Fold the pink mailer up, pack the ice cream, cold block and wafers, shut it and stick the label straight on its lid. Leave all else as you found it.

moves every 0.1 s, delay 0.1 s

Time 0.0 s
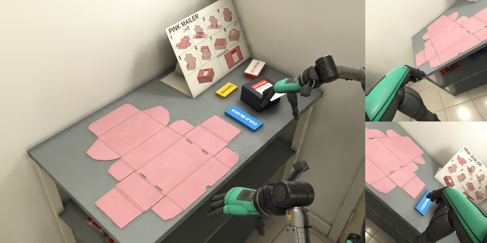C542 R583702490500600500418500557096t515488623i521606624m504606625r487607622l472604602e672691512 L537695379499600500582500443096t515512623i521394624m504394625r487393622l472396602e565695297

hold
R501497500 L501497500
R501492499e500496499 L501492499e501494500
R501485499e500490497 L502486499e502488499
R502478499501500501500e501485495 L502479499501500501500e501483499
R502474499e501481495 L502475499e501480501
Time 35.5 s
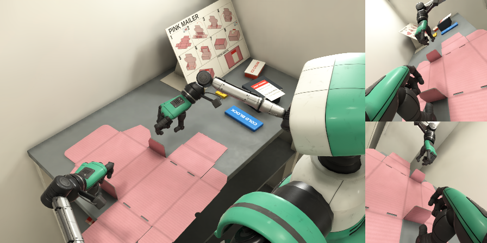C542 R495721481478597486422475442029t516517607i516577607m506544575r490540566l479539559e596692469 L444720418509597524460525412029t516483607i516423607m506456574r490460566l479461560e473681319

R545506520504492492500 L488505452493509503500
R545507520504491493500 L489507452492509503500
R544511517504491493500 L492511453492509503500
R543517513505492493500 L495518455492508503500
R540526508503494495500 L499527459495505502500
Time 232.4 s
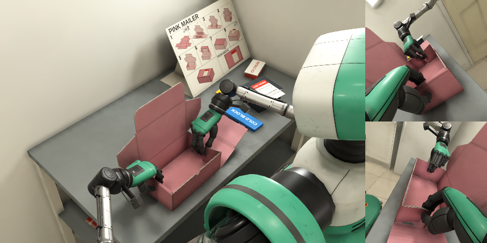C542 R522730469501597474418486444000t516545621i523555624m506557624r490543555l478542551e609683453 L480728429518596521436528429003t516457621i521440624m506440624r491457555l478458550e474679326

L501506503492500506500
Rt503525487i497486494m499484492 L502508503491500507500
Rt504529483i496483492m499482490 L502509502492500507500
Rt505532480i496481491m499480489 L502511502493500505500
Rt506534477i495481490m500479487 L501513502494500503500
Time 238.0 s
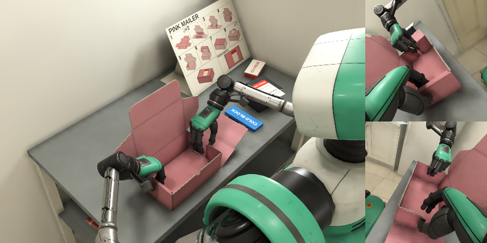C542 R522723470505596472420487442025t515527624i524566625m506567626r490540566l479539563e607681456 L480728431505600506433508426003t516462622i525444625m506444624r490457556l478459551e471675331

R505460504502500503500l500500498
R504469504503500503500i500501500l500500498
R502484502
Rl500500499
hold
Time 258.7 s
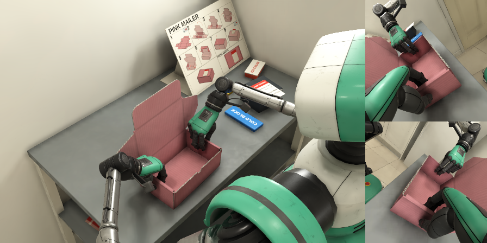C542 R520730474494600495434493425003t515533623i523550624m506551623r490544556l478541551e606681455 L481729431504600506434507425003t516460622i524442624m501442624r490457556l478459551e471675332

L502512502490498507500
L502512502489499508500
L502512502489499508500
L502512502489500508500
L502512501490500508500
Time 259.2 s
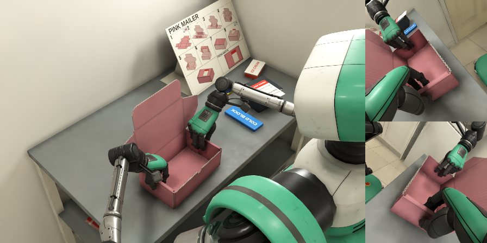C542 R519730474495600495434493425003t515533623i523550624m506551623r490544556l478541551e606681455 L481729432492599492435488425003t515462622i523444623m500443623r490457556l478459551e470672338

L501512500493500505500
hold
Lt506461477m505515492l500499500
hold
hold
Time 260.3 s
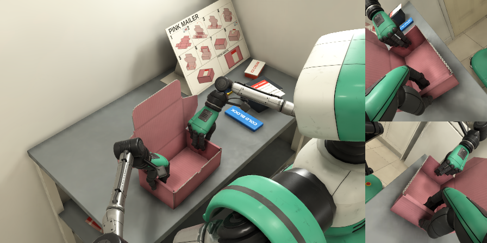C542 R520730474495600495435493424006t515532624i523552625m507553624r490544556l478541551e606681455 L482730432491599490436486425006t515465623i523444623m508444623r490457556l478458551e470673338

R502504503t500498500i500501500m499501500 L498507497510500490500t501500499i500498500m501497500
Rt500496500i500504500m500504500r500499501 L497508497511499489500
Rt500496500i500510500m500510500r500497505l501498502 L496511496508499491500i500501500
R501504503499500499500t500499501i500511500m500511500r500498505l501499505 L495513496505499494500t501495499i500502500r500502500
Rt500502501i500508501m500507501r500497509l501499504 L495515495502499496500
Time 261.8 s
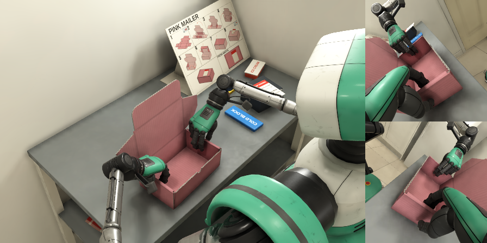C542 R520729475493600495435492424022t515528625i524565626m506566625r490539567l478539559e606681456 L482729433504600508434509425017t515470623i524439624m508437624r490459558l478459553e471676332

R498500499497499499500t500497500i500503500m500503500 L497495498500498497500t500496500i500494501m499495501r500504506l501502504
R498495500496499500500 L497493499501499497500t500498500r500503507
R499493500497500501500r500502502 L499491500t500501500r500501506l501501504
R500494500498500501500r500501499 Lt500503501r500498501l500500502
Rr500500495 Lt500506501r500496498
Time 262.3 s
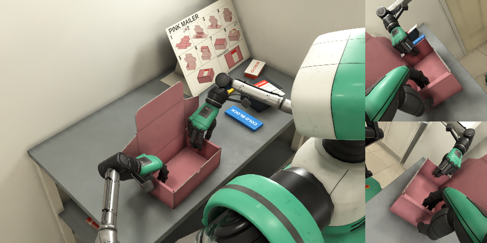C542 R519727475492599491436488424029t515525624i524569626m506569625r490541572l479539560e606680456 L481726432508599509435512425021t515468623i524432625m507431625r490463569l479461558e471675330

Rr500499495 L500499499t500507501r500497498l500500501
hold
R500500500t500499500i500501500m500501500 L500499500i500499500r500499500
R500489499r500500499 L501489498t500502500m500499500e495494496
R502474497r500500499 L503474495e492489492
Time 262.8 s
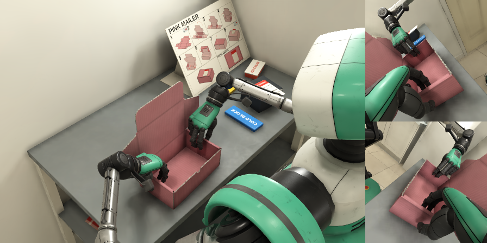C542 R520726475492599490436488424030t515524624i524569626m506570625r490540567l479539560e606680456 L482726432508599509435512425029t515475624i524431625m507431625r490460567l479461560e470674329

R507463496 L504463490500499500500i500499500e491486487
R512462495 L506462487t500501500e492486486
R511474497 L504473489
R505489499
R500498500
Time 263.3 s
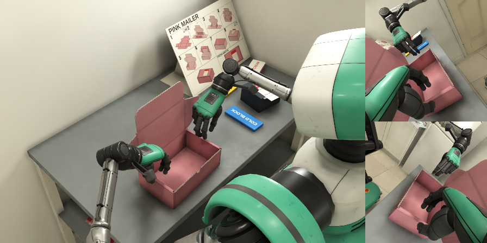C542 R524711473492599491436488424031t514524624i524570626m506570625r490540566l479539560e611678458 L484710427507599509436512424031t515476624i524430625m507430625r490460567l479461560e467669324

hold
L500500500
hold
hold
L501499499
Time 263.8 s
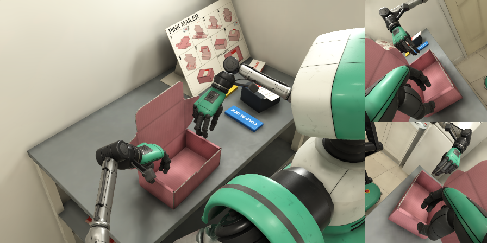C542 R523711474492599490436488424031t514524624i524570626m506570625r490540566l479539560e611678458 L484710427508599509436512424031t515476624i524430625m507430625r490460567l479461560e467669324

hold
hold
hold
Li500499500
Lt500507502i500492502m500496501r500501502
Lt500519502i499482502m499485502r499500520l501502510
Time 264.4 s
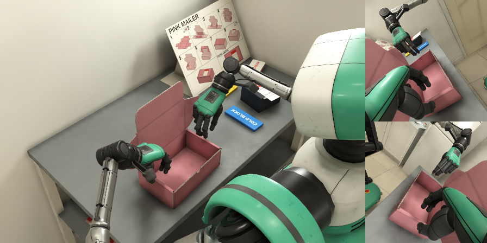C542 R523711474492599490436488424031t514524624i524570626m506570625r490540566l479539560e611678458 L484710427508599509436512424034t515477625i524428626m507430625r490460567l479461560e467669324

Lt500529500i498471500m498473501r497479547l500495533
Lt500529497i497473497m498475500r495447552l496466547
Lm498477498r498442535l491438534
Li499493498r500454510l492444512
Lr502478499l498468496
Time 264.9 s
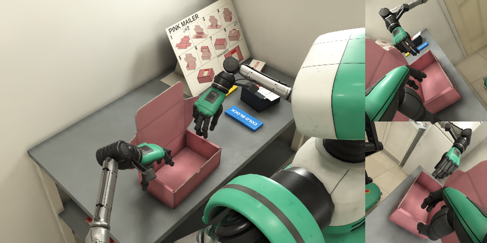C542 R523711474492599490436488424031t514524624i524570626m506570625r490540566l479539560e611678458 L484710427508599509436512424096t515511623i521397625m504396626r487404624l472409608e467669324

Lr501489498l500488494
hold
Ll499494497
Rt500499500i500502500
Rt500491501i499511502m500506501r500499504l500499501
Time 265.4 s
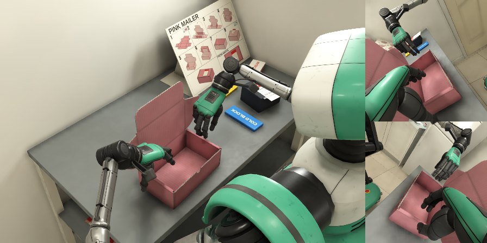C542 R523711474492599490436488424031t514524624i524570626m506570625r490540566l479539560e611678458 L484710427508599509436512424096t515512623i521394624m504393625r488394622l472397603e467669324

Rt500479502i498523502m499518502r499500523l501497513
Rt501470500i497530499m498528501r497523549l499509537
Rt501472497i498523497m498525500r497556551l493541547
Ri499514496m499520498r499559532l491562530
Rr500541508l494553508
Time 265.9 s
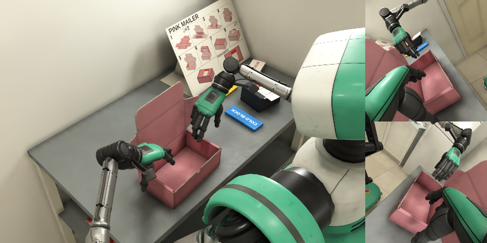C542 R523711474492599490436488424096t515490624i521603625m504601627r487585624l474573609e611678458 L484710427508599509436512424096t515512623i521394624m504393625r488394622l471396602e467669324

Rr501519498l498528495
Rr500511498l501510496
Rl500506497
hold
hold
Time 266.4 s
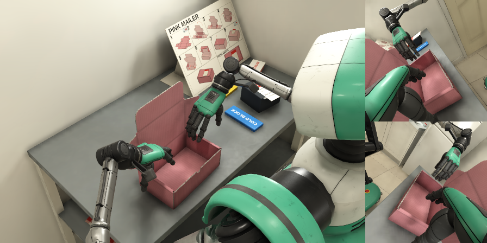C542 R523711474492599490436488424096t515488623i521602625m504606625r488607622l472604603e611678458 L484710427508599509436512424096t515512623i521394624m504393625r488394622l471396602e467669324

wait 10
R503500502500501500500 L499499497500499500500
R517498513500507499500 L489498483499493500500
R532497526501514499500 L479497466498486500500
R542496533501518498500 L473496456498482500500
R543496532501519498500 L473497454498482501500
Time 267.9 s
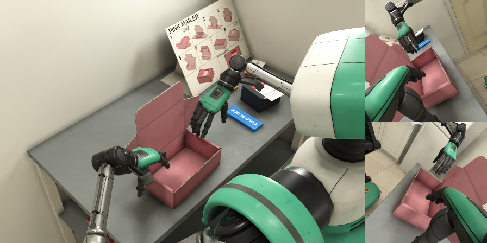C542 R531710481492599492427489433096t515488623i521602625m504606625r488607622l472604602e621677458 L478709418507599508446511416096t515512623i521394624m504393625r488394622l471396602e466664310

R543496533500519498500 L471497456497482501500
R542497534500518498500e536488498 L468497459497482500500
R542497535500518498500 L463497464497481500500
R541497534501519498500 L458497469497482500500
R542497533501519498500 L455497475497482501500
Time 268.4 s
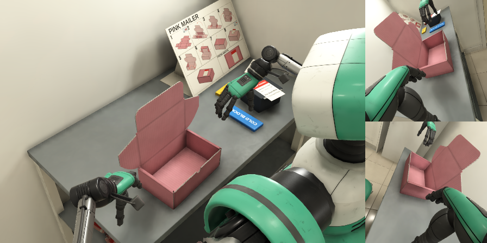C542 R553709498493600495409492460096t515488623i521602625m504606625r488607622l472604602e639672457 L462708398503600506475507403096t515512623i521394624m504393625r488394622l471396602e468646291

R542497533501518498500 L452497479497482501500
R541496534501518498500i500504499 L451497481497482501500
R541496534501519497500 L450497482497482500500
R541496534501519497500 L450497483497481500500
R542497534501519498500 L453498484497483501500
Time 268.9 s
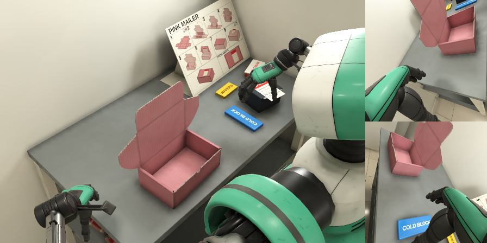C542 R574707515496600498400496492096t515488623i521605624m504606625r488607622l472604602e650666455 L438706387501600502507502400096t515512623i521394624m504393625r488394622l471396602e469640287

R542497534500518498500 L470498489498489501500
R542496534500518498500
R542496534501519497500
R539497532501518498500
R525498520501511498500
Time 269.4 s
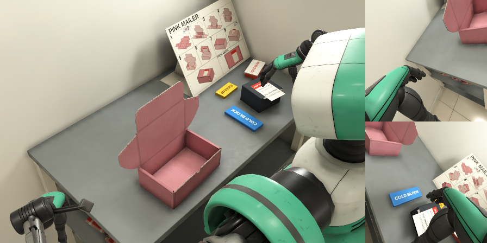C542 R595706533499600499403499525096t515488623i521606624m504606625r488607622l472604602e654661455 L428705383501600500520500402096t515512623i521394624m504393625r488394622l471396602e469640288

R510499508501504499500
hold
hold
L500500500
hold
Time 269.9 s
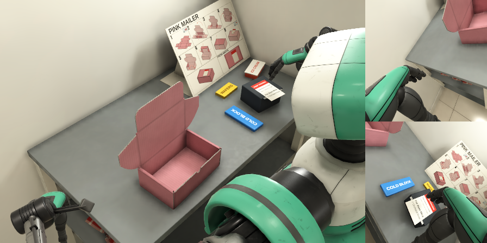C542 R600705536500600500405500531096t515488623i521606624m504606625r488607622l472604602e654660455 L428705383500600500520500402096t515512623i521394624m504393625r488394622l471396602e469640288

hold
L499501501
hold
hold
hold
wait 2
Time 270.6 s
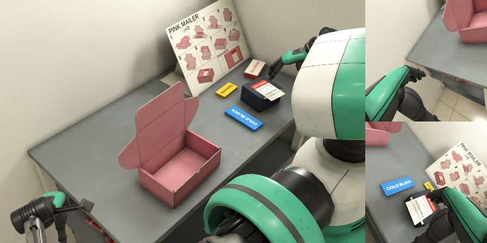C542 R600705536500600500405500531096t515488623i521606624m504606625r488607622l472604602e654660455 L428706384500600500520500402096t515512623i521394624m504393625r488394622l471396602e469641288

R500499500 L500498500
R500493500e497500499 L500493500e500495500
R500486500e492499498 L500486500e501490499
R500481500e489497498 L500481499e502487499
R500484500e489497498 L500485498e502490499
Re491502498 Le502498500
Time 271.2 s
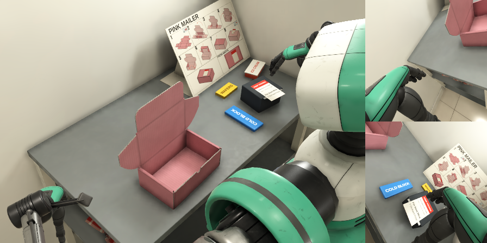C542 R600699536500600500405500531096t515488623i521606624m504606625r488607622l472604602e651660454 L427699383500600500520500402096t515512623i521394624m504393625r488394622l471396602e470637288

L500499500
R500501500
hold
hold
hold
hold
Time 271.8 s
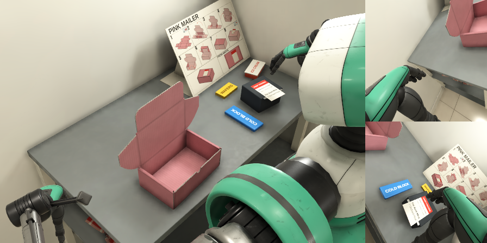C542 R600699536500600500405500531096t515488623i521606624m504606625r488607622l472604602e650660454 L427699383500600500520500402096t515512623i521394624m504393625r488394622l471396602e470637288

hold
B500497503
B501489509
B502478517
B503468525
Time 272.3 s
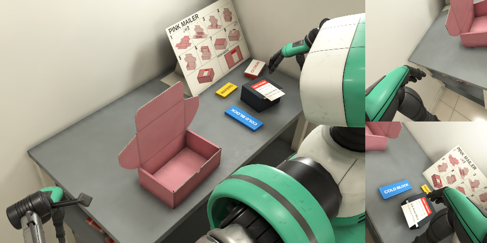C542 R597698539500600501404500528096t515488623i521606624m504606625r488607622l472604602e650660458 L429699382501600501522500402096t515512623i521394624m504393625r488394622l471396602e475637288

B504459533
B505451539
B506446544
B506443547
B506442548
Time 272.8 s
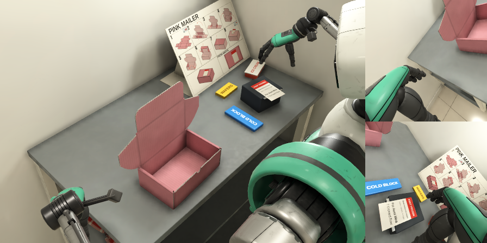C542 R590699560500600500401500515096t515488623i521606624m504606625r488607622l472604602e652660487 L444699381500600500535500406096t515512623i521394624m504393625r488394622l471396602e502637294

B506443546
B506447543
B505452539
B504459533
B503468526
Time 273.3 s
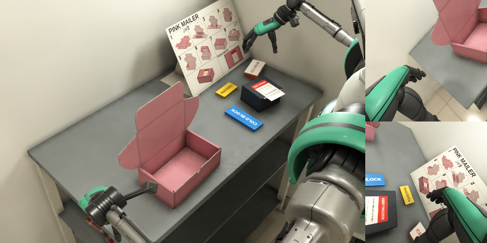C542 R578699580500600500400500501096t515488623i521606624m504606625r488607622l472604602e650660516 L460699383500600500548500412096t515512623i521394624m504393625r488394622l471396602e529637304

B502478518
hold
hold
hold
hold
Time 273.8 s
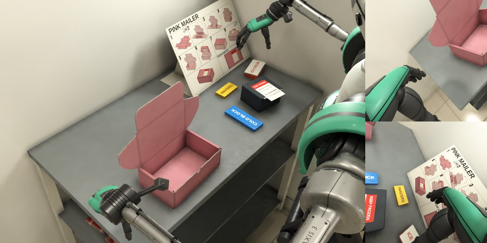C542 R574699584500600500400500497096t515488623i521606624m504606625r488607622l472604602e649660523 L463699382500600500551500414096t515512623i521394624m504393625r488394622l471396602e535637306

hold
hold
hold
hold
hold
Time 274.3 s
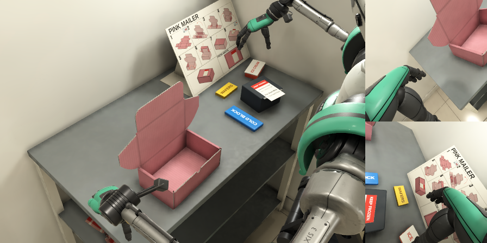C542 R575699584500600500400500498096t515488623i521606624m504606625r488607622l472604602e649660522 L463699383500600500551500414096t515512623i521394624m504393625r488394622l471396602e534637306

hold
hold
hold
hold
hold
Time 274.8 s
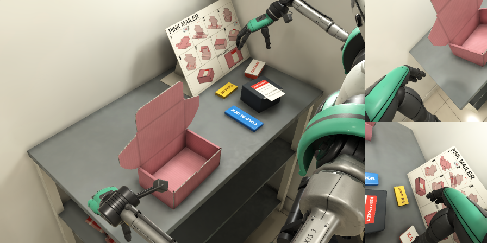C542 R574699584500600500400500498096t515488623i521606624m504606625r488607622l472604602e649660522 L463699383500600500551500414096t515512623i521394624m504393625r488394622l471396602e534637306

hold
R503511508503507499500
R507523516506513499500t500508501i500494501m500497500r500497500l500498501
R509530521507517499500t500510501i500492501m500492500r500492500l501494503
R509529522507518499500t500509501i500492501m500489500r500489500l501496502
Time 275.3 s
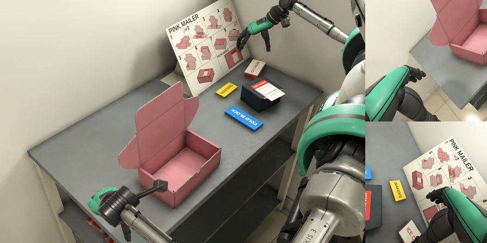C542 R577706589502600506401501512093t515494624i521600625m504603625r488603622l472600604e651663521 L463699383500600500551500414096t515512623i521394624m504393625r488394622l471396602e534637306

R509529522508518498500t500505500i500494500m500495500r500495500l500495502
R509530521508518498500m500495500r500496500
R509530521508517498500t500507501i500497500m499500500r500498500
R508528520508516499500t499501500i500499500m500498500
R505518513505511499500m500499500
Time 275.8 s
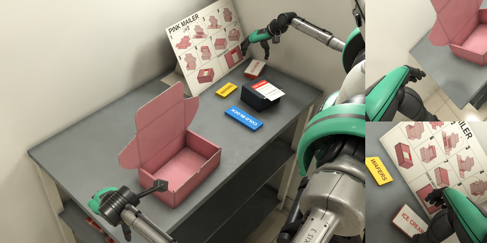C542 R581721600508598517409500541078t515502625i521594625m504596625r488595622l473592608e650667518 L463699383500600500551500414096t515512623i521394624m504393625r488394622l471396602e534637306

Rt500497500
R501500501501501500500
hold
R500500500
R501511501
